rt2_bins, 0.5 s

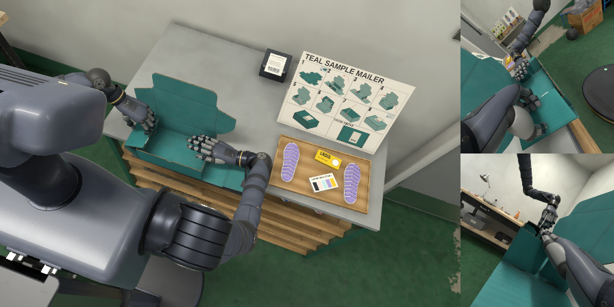R 432 -110 835, -9 63 -77, 5 78 62, 28, tips 48 106 74, 27 144 97, 4 153 102, -18 145 98, -39 122 87. L 424 137 927, 1 0 -100, 0 100 0, 34, tips 15 -23 124, 21 -72 125, 4 -72 125, -13 -71 121, -28 -73 109. Base. Camera -39 -268 1856, 46 7 -88, 32 -94 10

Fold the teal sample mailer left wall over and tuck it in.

0 128 128 128 128 128 128 178 128 128 128 128 128 128 128 128 128 128 128 128 127 129 127 128 131 110 128 128 128 166 127 132 129 128 128 128 128 127 128 128 128 128 128 128 129 128 128 128
